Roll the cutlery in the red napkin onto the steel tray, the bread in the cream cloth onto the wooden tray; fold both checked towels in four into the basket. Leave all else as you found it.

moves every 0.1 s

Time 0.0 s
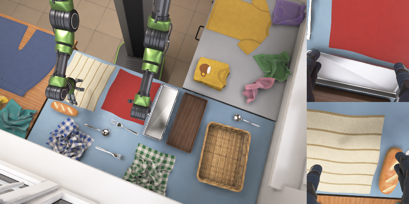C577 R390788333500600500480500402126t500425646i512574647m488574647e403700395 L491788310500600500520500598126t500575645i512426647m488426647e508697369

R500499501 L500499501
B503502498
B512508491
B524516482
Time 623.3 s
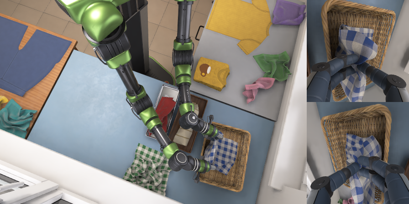C577 R578775228556582494421556524000t500495642i512508645m488508645e487751308 L589775264550583474580444476000t500507642i512492645m488492645e542743369

R496505502500500501500 L496504502500500501500
hold
hold
hold
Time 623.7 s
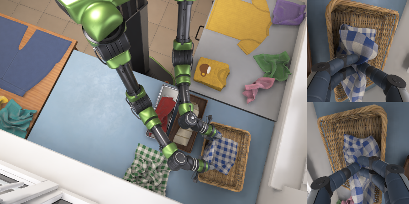C577 R577777228555583494420555524000t500495642i512508645m488508645e487751309 L587777264549583475580445476000t500507642i512492645m488492645e542743369

hold
hold
hold
L501499501
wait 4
R502499501 L501499501
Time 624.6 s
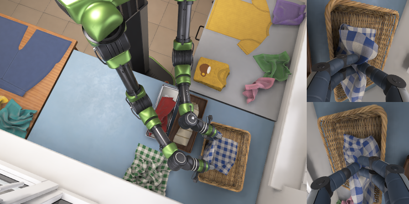C577 R577777228555583494420555524000t500495642i512508645m488508645e487751309 L588777264549583475580445476000t500507642i512492645m488492645e542743369

R504499501 L503500500
R507500499 L507501499
R511502498 L510502498
R514503496 L514503497
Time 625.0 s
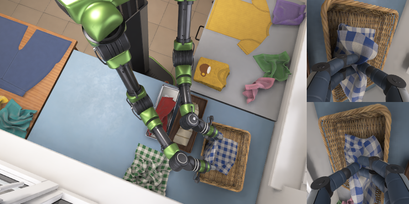C577 R579778227555583495420555524000t500495642i512508645m488508645e488751308 L590778263549583475580445476000t500507642i512492645m488492645e543742368

R517504496500500501500 L516504496
R518505495 L518505496
R519506495 L518507496
R519509496 L518509496
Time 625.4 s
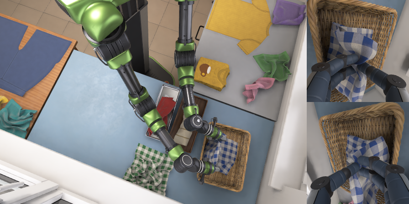C577 R585780225555584495419554524000t500495642i512508645m488508645e492748305 L595780261549583475580445476000t500507642i512492645m488492645e545741366

R518510496499501500500 L518511496
R517513497 L518513496
R517514496499502500500 L518514496
R517515497499502501500 L517515496
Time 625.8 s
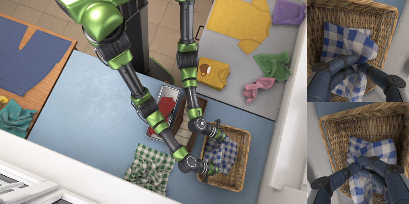C577 R590783224555584494420554524000t500495642i512508645m488508645e495745303 L600783259549583475580445476000t500507642i512492645m488492645e547738364

R516515497498502501500 L517516497500501500500
R515514497 L517515497
R513513498498502500500 L515513498
R510509499 L511510499
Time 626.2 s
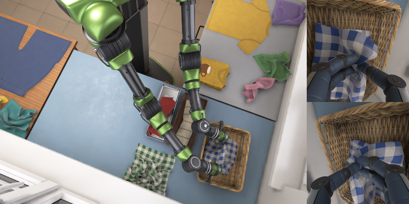C577 R595789222554584491420554525000t500495642i512508645m488508645e499742301 L606789258549583475580445475000t500507642i512492645m488492645e550735361

R507507500 L508506500
L504503501
hold
hold
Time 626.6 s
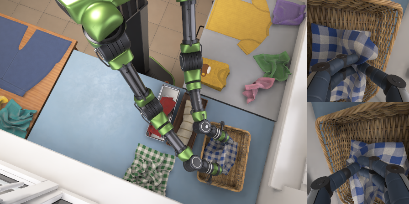C577 R596790222554584491420554525000t500495642i512508645m488508645e500741300 L608790257549583475580445475000t500507642i512492645m488492645e551733359

hold
hold
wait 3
R500498502e502501498 L500498502e501503500
Re501505498 Le501508501
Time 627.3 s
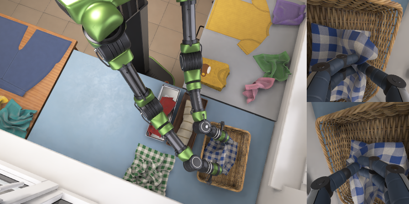C577 R596790222554584491420554525000t500495642i512508645m488508645e500741300 L608790257549583474580445475000t500507642i512492645m488492645e551733359

Re501509499 L500498502e501513502
Re501513499 Le501516502
R500497501e501515499 Le501519502
Re501518499 Le500522502
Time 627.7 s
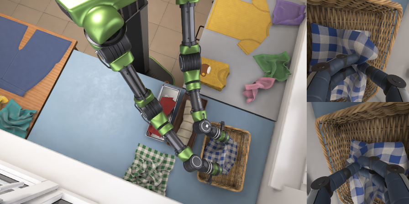C577 R597790222554584491420554525000t500495642i512508645m488508645e500745300 L608790257549583474580445475000t500507642i512492645m488492645e551738360

Re501521499 Le500524502
Re501523499 Le501526502
Re501525498 Le501528501
Re502526498 Le501529500
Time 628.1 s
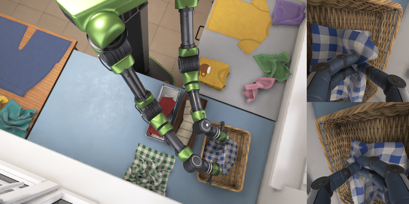C577 R596790222554584491420554525000t500495642i512508645m488508645e500753300 L608790257549583474580445475000t500507642i512492645m488492645e551747362

Re502526497 Le501529500
Re503526497 Le501528499
Re503525496 Le501527498
Re503525496 Le501526497
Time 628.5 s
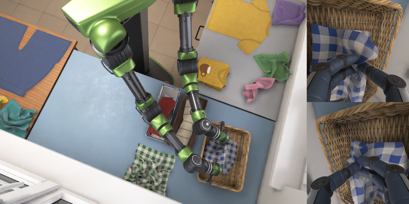C577 R596790222554584491420554525000t500495642i512508645m488508645e500762300 L608790258549583474580445475000t500507642i512492645m488492645e551756362

Re504524496 Le501526497
Re504523495 Le502524496
Re504521495 Le502522496
R500499502e504518496 L500499501e502519496
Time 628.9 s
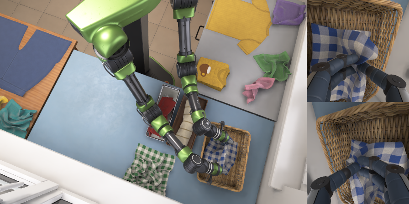C577 R597790222554584490420554525000t500495642i512508645m488508645e501769299 L608790257549583474580445475000t500507642i512492645m488492645e551764361

Re503515496 Le502516497
Re503512496 Le501513497
R500500501
Re502506497 Le501507498
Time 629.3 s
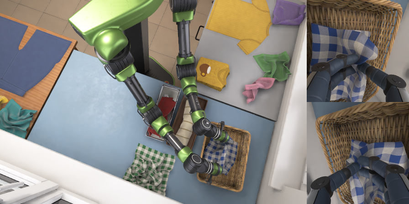C577 R597790222554584491420554525000t500495642i512508645m488508645e501774298 L608790257549583474580445475000t500507642i512492645m488492645e551769360

hold
hold
hold
hold
R501500502 L501501501
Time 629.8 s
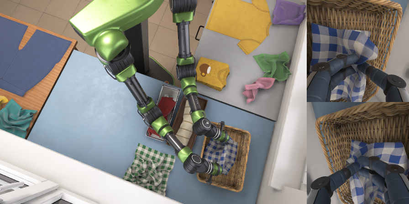C577 R596790222554584491420554525000t500495642i512508645m488508645e501775298 L608790257549583474580445475000t500507642i512492645m488492645e551770360

R502501501 L503502501500501500500
R504504501500501501500 L506504500
R507506500499502501500 L508507499500502501500
R509509499 L511509498
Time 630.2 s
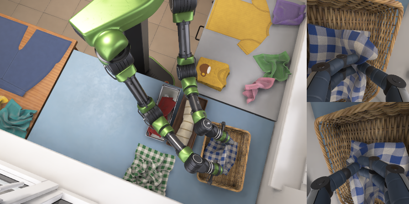C577 R598792221553584490420554526000t500495642i512508645m488508645e502775298 L609792257548584474580446474000t500507642i512492645m488492645e552770360

R511510499499502501500 L513510498
R512511498499502501500 L514511498500502500500
R512511499499503501500 L515511497
R512511498 L515512497500502501500
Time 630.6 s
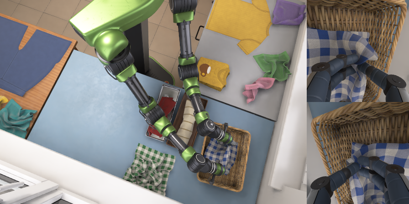C577 R602796220552585488420553527000t500495642i512508645m488508645e504774298 L614796256548584473580446473000t500507642i512492645m488492645e554769360

R512511498499503501500 L515511497500502501500
R512511498499503501500 L515512497501502501500
R513512498499503501500 L515512498
R513512499499503501500 L515512497501502501500
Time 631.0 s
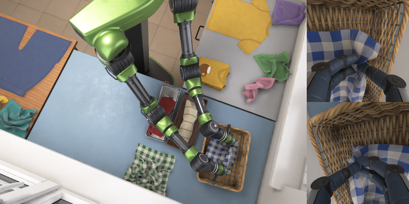C577 R605800219551585486420553530000t500495642i512508645m488508645e506772298 L618800254546585474580447471000t500507642i512492645m488492645e557767358

R513512498499503501500 L515512497
R513512498498503501500 L516512497501502501500
R514512498499502502500 L516513498
R514512498499502502500 L516512497501501501500
